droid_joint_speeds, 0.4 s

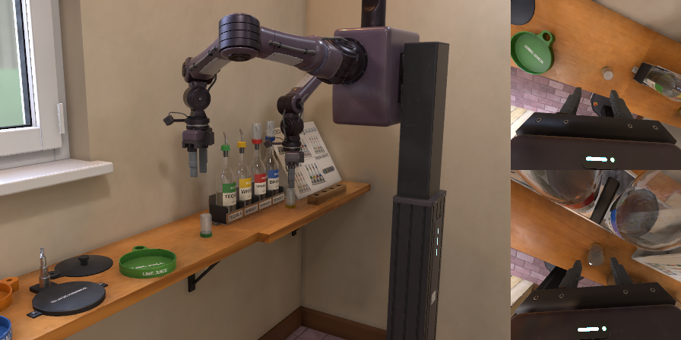R joints 94 26 -124 110 -58 -7 139, 380 -102 92, 0 0 -100, 53 -85 0, 54. L joints 122 70 -133 109 -74 6 -39, 424 368 211, 0 0 -100, 26 -97 0, 54. Torso joints 800. Base. Camera -502 1476 496, 54 -82 -19, -84 -55 0

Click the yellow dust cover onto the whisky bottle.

[-0.03, -0.02, -0.02, -0.04, 0.02, -0.02, -0.04, 0.51, 0.00, 0.00, 0.00, 0.00, 0.00, 0.00, 0.00, 0.51, 0.001, 0.000, 0.000, 0.000]
